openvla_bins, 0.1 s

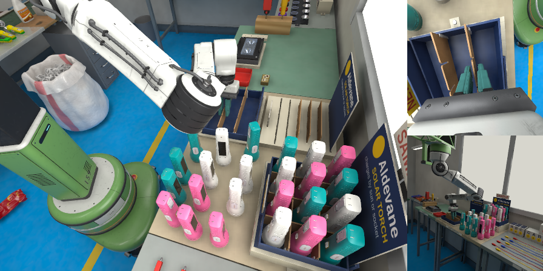R 78 -92 839, 4 78 62, -95 -17 28, 16. Base. Camera 630, -11 -62 -78

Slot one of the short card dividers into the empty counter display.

128 127 127 128 128 128 44 128 128 128
